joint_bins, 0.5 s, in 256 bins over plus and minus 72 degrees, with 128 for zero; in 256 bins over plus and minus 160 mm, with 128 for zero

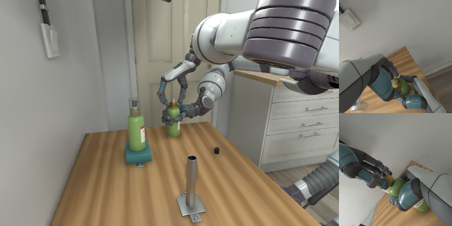R joints 127 77 -122 127 -61 -29 -133, 682 -197 87, 34 94 -5, 94 -34 -4, 6, tips 22 45 151, 30 76 153, 6 67 153. L joints 140 5 -93 101 68 -94 105, 674 -232 158, 0 -2 -100, -99 -16 1, 40, tips 21 -28 153, 33 -88 155, 9 -88 154. Torso joints 283. Camera 818 545 390, -15 -93 -34, -99 16 -1

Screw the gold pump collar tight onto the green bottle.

128 128 128 128 128 128 128 0 128 128 128 128 128 128 128 128 128 133 107 119 94 169 96 203 57 128 123 128 128 135 128 128 135 128 130
